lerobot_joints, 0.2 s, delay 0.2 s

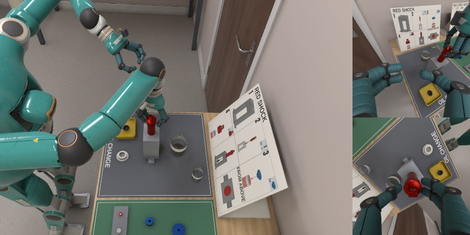R joints 101 27 -68 64 -86 98 90, 523 -3 206, 0 0 -100, -86 52 0, 38, tips 0 -28 146, 12 28 147, -12 27 147. L joints 71 92 -51 137 -118 49 -35, 467 199 274, 74 -35 -58, -43 -90 0, 31, tips 0 25 130, 12 -23 130, -12 -23 131. Torso joints 486. Base. Camera 543 -592 972, 7 62 -78, 100 -2 7
{"right_j1.pos": 101.2, "right_j2.pos": 26.8, "right_j3.pos": -68.2, "right_j4.pos": 64.3, "right_j5.pos": -86.4, "right_j6.pos": 98.0, "right_j7.pos": 90.1, "right_grip.pos": 30, "right_thumb_x.pos": 0.0, "right_thumb_y.pos": -27.6, "right_thumb_z.pos": 145.5, "right_index_x.pos": 11.5, "right_index_y.pos": 27.8, "right_index_z.pos": 147.1, "right_middle_x.pos": -11.5, "right_middle_y.pos": 27.0, "right_middle_z.pos": 146.6, "left_j1.pos": 70.9, "left_j2.pos": 92.3, "left_j3.pos": -51.3, "left_j4.pos": 137.4, "left_j5.pos": -118.5, "left_j6.pos": 48.9, "left_j7.pos": -35.2, "left_grip.pos": 24, "left_thumb_x.pos": 0.0, "left_thumb_y.pos": 24.6, "left_thumb_z.pos": 129.7, "left_index_x.pos": 11.5, "left_index_y.pos": -23.4, "left_index_z.pos": 130.4, "left_middle_x.pos": -11.5, "left_middle_y.pos": -23.2, "left_middle_z.pos": 130.8, "t1.pos": 486.4, "forward.pos": 0.0, "left.pos": 0.0, "turn_left.pos": 0.0}

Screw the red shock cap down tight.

{"right_j1.pos": 101.1, "right_j2.pos": 26.3, "right_j3.pos": -67.7, "right_j4.pos": 63.8, "right_j5.pos": -86.8, "right_j6.pos": 98.3, "right_j7.pos": 34.6, "right_grip.pos": 31, "right_thumb_x.pos": 0.0, "right_thumb_y.pos": -28.4, "right_thumb_z.pos": 145.5, "right_index_x.pos": 11.5, "right_index_y.pos": 28.0, "right_index_z.pos": 147.1, "right_middle_x.pos": -11.5, "right_middle_y.pos": 27.2, "right_middle_z.pos": 146.6, "left_j1.pos": 70.8, "left_j2.pos": 92.4, "left_j3.pos": -51.3, "left_j4.pos": 137.4, "left_j5.pos": -118.4, "left_j6.pos": 48.8, "left_j7.pos": -35.2, "left_grip.pos": 24, "left_thumb_x.pos": 0.0, "left_thumb_y.pos": 25.0, "left_thumb_z.pos": 129.7, "left_index_x.pos": 11.5, "left_index_y.pos": -22.7, "left_index_z.pos": 130.2, "left_middle_x.pos": -11.5, "left_middle_y.pos": -23.5, "left_middle_z.pos": 130.7, "t1.pos": 486.4, "forward.pos": -0.2, "left.pos": 0.1, "turn_left.pos": 0.0}
